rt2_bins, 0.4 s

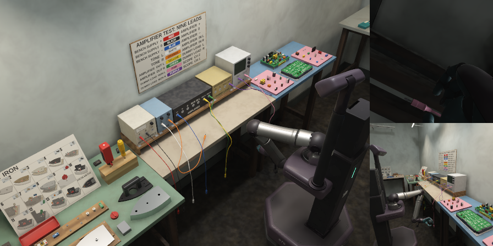R 459 -116 449, 54 -81 -22, 83 56 0, 18, tips 17 24 106, 17 70 107, 7 44 74, -10 40 66, -21 39 59. Base. Camera -496 1310 2113, 60 -46 -65, -65 -76 -6

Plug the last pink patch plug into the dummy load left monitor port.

0 128 127 128 128 128 128 207 128 128 128 128 128 128 128 128 128 128 128 128 128 128 128 128 128 128
